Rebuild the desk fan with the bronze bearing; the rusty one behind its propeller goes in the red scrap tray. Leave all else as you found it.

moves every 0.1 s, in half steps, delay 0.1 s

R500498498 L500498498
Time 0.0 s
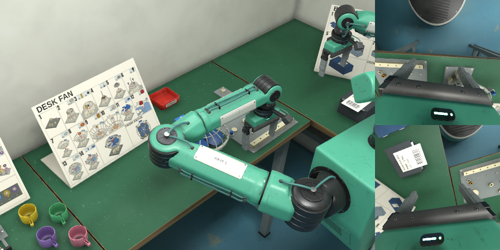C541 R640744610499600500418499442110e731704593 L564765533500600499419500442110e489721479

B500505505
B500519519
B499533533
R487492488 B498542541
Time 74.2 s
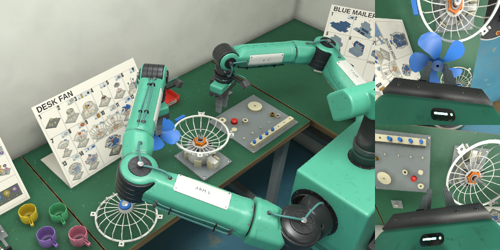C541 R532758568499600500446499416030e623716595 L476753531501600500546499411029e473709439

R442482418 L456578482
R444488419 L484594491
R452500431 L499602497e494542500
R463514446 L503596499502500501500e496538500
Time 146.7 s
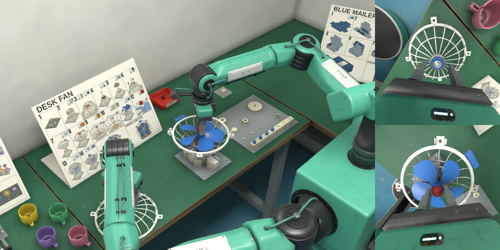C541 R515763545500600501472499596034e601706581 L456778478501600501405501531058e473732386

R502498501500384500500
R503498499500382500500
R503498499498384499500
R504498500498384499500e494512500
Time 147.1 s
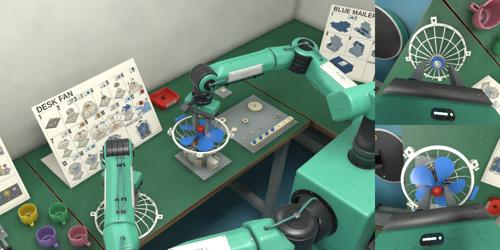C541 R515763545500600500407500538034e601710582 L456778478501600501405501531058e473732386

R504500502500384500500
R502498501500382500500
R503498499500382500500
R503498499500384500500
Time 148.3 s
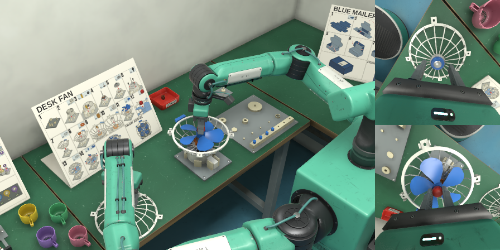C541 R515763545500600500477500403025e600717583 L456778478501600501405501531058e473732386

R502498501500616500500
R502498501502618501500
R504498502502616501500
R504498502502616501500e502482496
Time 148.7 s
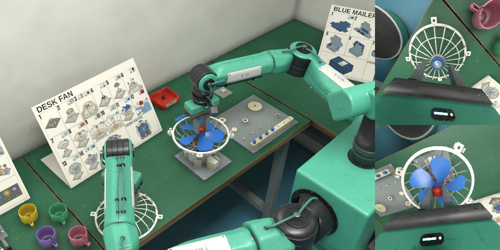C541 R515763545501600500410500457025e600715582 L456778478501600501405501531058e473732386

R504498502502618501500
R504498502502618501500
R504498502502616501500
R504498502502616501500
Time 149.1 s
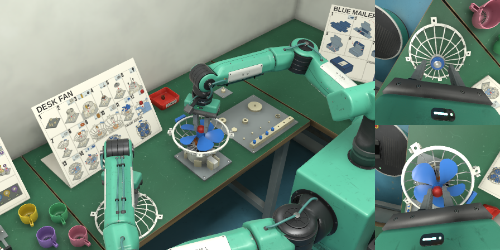C541 R515763545500600500410500543025e601711582 L456778478501600501405501531058e473732386

R503498499502616501500
R502498501503616499500e497478490
R504498502501612498500
R504498502502584501500
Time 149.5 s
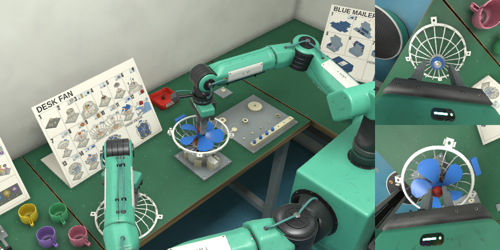C541 R515763545500600500477500597025e601707581 L456778478501600501405501531058e473732386

R504498502502552501500
R504498502503538499500
R504498502503536499500
R504498502503536499500
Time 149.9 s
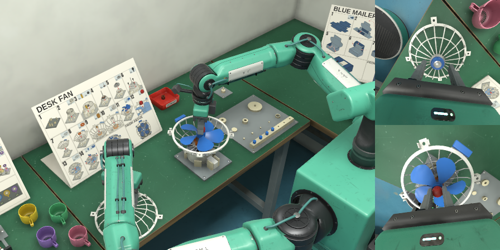C541 R515763545500600500518500598025e602705581 L456778478501600501405501531058e473732386

R504498502501536498500
R504498502501536498500
R504498500503536499500
R504498500503536499500
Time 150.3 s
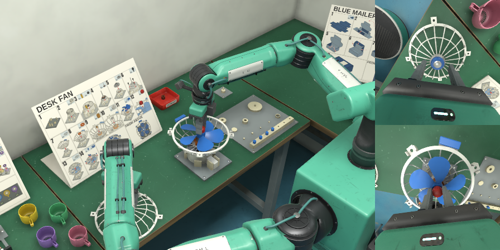C541 R515763545500600499545501590025e602704580 L456778478501600501405501531058e473732386

R504498502503536499500
R504498502501536498500e497488492
R504498502501536498500
R504498500503536499500
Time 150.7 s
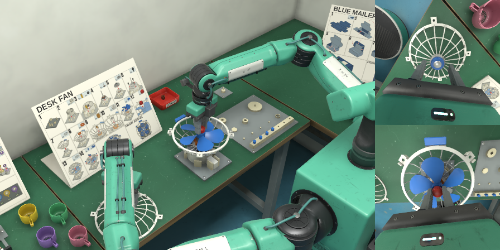C541 R515763545500600500567501574025e602702579 L456778478501600501405501531058e473732386

R504498500503536499500
R506498502501536498500
R504498502501536498500
R504498500501528498500
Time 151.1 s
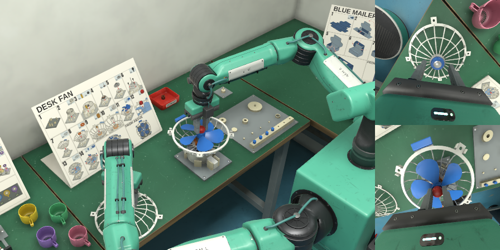C541 R515763545499600500585501553025e602700579 L456778478501600501405501531058e473732386

R504498500501518498500
R504498500501514498500
R503498499500498500500
hold
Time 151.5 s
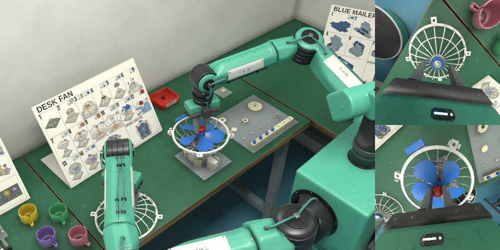C541 R515763545500600500590500543025e602699578 L456778478501600501405501531058e473732386

hold
hold
hold
R502498501499500502511 L503510499
L503520499
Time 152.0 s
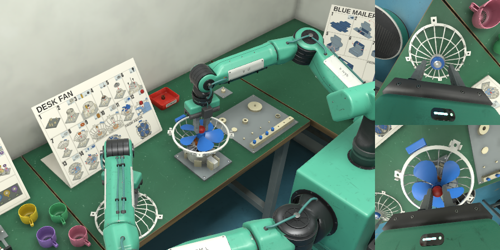C541 R515763545500600500589500546025e602699578 L456778478501600501405501531058e473732386

L502524501
L502520501
L504512500
R504496500 L504502500500500500460
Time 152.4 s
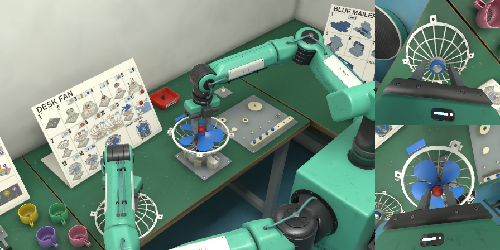C541 R515763545499600500589501546036e602699579 L456784478501600501405501531058e473734385

R504480500 L502498501500500500460
R506464500 L502496501500500500460
R520458508500492500500 L503496499500500500490
R538462518500484500486 L503496499500500500490
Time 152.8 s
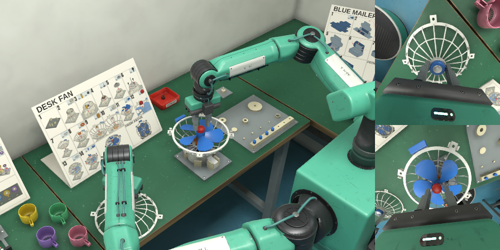C541 R516758545499600500589501547036e603698578 L456784478501600501405501531041e473734385

R564482528500476500500 L504496502499500502490
R583504536500468500500 L504494502
R589514540500462500500 L504480502
R589516540500462500500 L507462505
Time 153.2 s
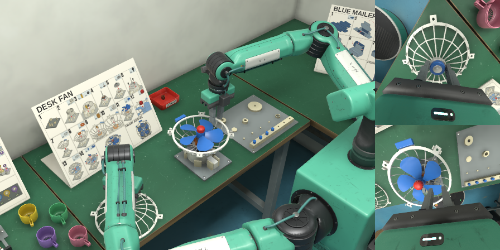C541 R530756552499600500577501564022e615696585 L456783478501600500405501531041e473734386

R590520539501462498500 L521440522
R590526539501462498500e582520533 L538424539
R589534540500464500500 L548420552500500500500
R590540539500464500500 L552424558e486470566
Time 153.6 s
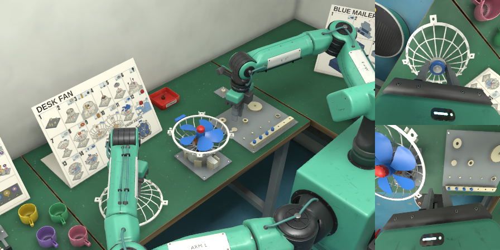C541 R550761560499600500555500583022e634701594 L462770484501600500405501531041e471731390

R590544539500464500500 L554426559e489466565
R589544540500462500500 L554426559e491468570
R590546539501462498500 L557432562e494468573
R586546537501464498500 L562442566
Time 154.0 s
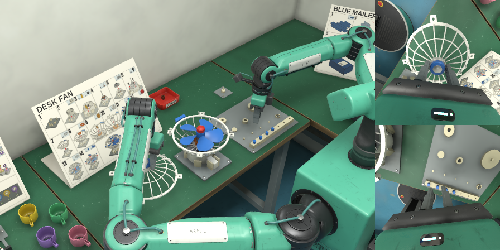C541 R569771569499600500529501596022e655708600 L473754497501600500405501531041e469724404

R579550534500468500500 L567456570e503460583
R566550529500472500500 L568468573e509452584
R541542517501484498500 L570474573e513460585
R516534504501494498500 L571480576e515474590
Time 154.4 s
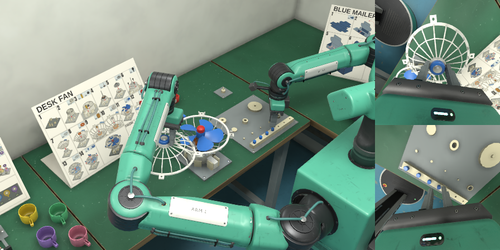C541 R585783576499600500506500600022e673717600 L488745513501600500405501531041e470715422

R502518501 L571484576e519480592
L571486576500502500500e524482594
L572488577e530484592
L571492576e533488589
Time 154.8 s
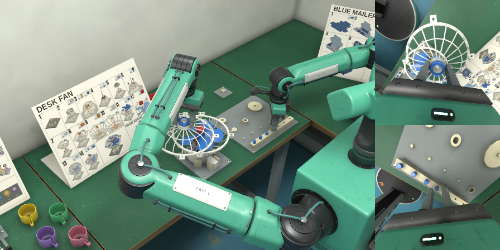C541 R586786577500600500505500600022e675719601 L504742530501600499405501532041e474709442

L564500567e531496577
L552510553e527498561
L529520529e515506536
L510522508
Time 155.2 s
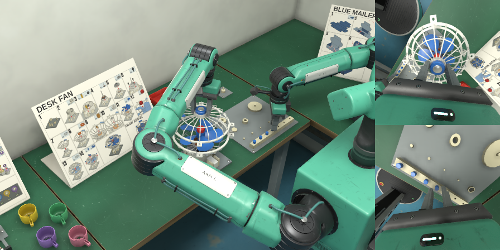C541 R586786577500600500505500600022e675719600 L516743544501600499405501532041e481707459

L501514498
L500504496
hold
hold
hold
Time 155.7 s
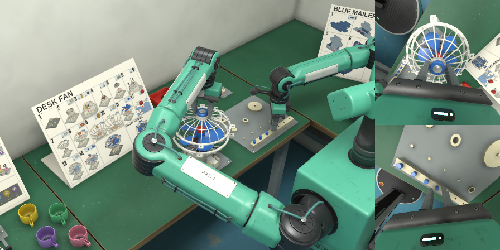C541 R586786577500600500505500600022e675719600 L517746545501600499405501532041e481708460

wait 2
R499498497
R498498495 L498500495
R498498495
L498498495
hold
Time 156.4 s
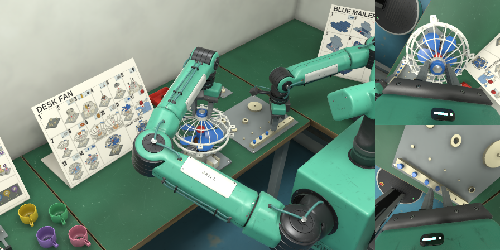C541 R585786576500600500505500600022e674719601 L516746544501600499405501532041e481709460

hold
hold
L499500497
L499504497500502500500
L500508496
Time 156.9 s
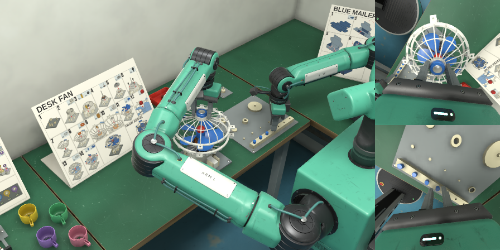C541 R585786576500600500505500600022e674719601 L516746544501600499405501532041e481709459

L500508496
L501508498
L501508498
L502508496
